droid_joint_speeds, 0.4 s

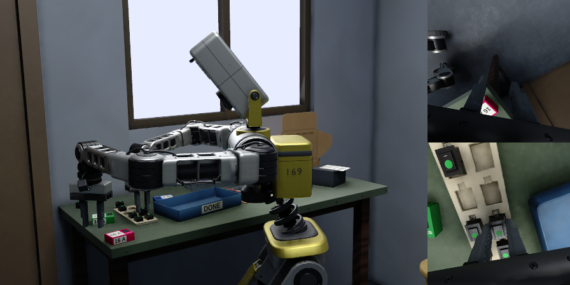R joints 86 61 -93 110 -94 84 110, 413 -267 35, 0 0 -100, -87 -50 0, 23. L joints 92 21 -89 76 -88 92 -51, 518 88 102, 0 0 -100, 96 -26 0, 36. Torso joints 332. Base. Camera 213 1512 557, -3 -99 -16, -100 4 -3

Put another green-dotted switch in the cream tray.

[-0.04, -0.01, -0.01, -0.01, -0.03, -0.04, 0.00, 0.85, 0.00, 0.00, 0.00, 0.00, 0.00, 0.00, 0.00, 0.67, 0.000, 0.000, 0.000, 0.000]
